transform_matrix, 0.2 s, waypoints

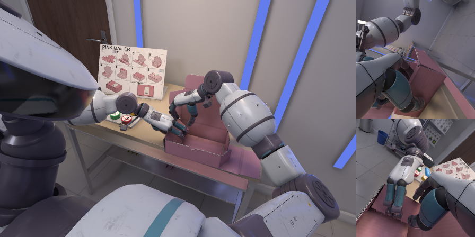R 737 3 915, 9 6 -99, 5 100 7, 47, tips 21 25 153, 30 91 155, 6 92 155. L 702 23 852, 49 -34 -81, 14 94 -31, 52, tips 22 -22 153, 29 -97 155, 6 -93 154. Base. Camera 43 -249 1445, 76 30 -58, 39 -92 4
right matrix: -0.994 0.051 0.093 0.737 0.057 0.996 0.063 0.003 -0.089 0.068 -0.994 0.915; gripper: 0.047; thumb: 0.021 0.025 0.153; index: 0.030 0.091 0.155; middle: 0.006 0.092 0.155
left matrix: -0.862 0.143 0.487 0.702 -0.035 0.941 -0.337 0.023 -0.506 -0.307 -0.806 0.852; gripper: 0.052; thumb: 0.022 -0.022 0.153; index: 0.029 -0.097 0.155; middle: 0.006 -0.093 0.154
base: 0.000 0.000 0.000

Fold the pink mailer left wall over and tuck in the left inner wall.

right matrix: -0.995 0.049 0.090 0.737 0.055 0.996 0.068 0.003 -0.087 0.073 -0.994 0.915; gripper: 0.046; thumb: 0.021 0.025 0.154; index: 0.030 0.090 0.155
left matrix: -0.859 0.081 0.506 0.705 -0.034 0.976 -0.213 0.024 -0.512 -0.200 -0.836 0.847; gripper: 0.050; thumb: 0.022 -0.021 0.153; index: 0.029 -0.096 0.155; middle: 0.006 -0.086 0.154
base: 0.000 0.000 -0.001
